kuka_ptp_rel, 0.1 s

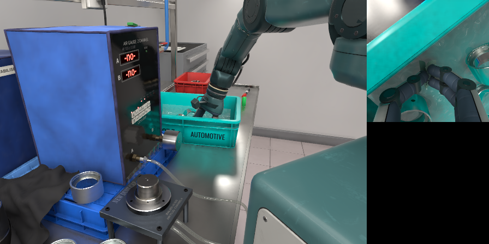R joints 15 -2 80 53 24 43 -49, 650 -83 854, 17 24 -96, 93 29 24, 0, tips 0 -6 122, 10 6 122, -10 6 122. Torso joints 777. Camera 49 287 1187, 82 -42 -39, -45 -89 0

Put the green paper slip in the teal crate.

; hold
